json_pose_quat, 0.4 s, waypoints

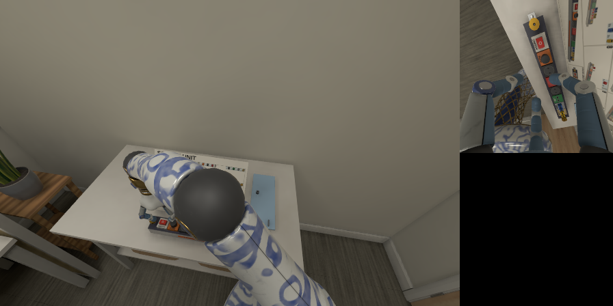R 308 455 200, -3 -2 -100, 63 -77 0, 50, tips 0 -33 146, 28 17 147, -29 17 147. Base. Camera 22 165 812, 72 12 -69, 16 -99 0
{"arm": {"position": [0.308, 0.455, 0.200], "rotation": [0.007, 0.942, 0.336, -0.017], "gripper": 0.050, "thumb": [0.000, -0.033, 0.146], "index": [0.028, 0.017, 0.147], "middle": [-0.029, 0.017, 0.147]}, "base": [0.000, 0.000, 0.000]}

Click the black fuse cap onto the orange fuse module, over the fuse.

{"done": true}
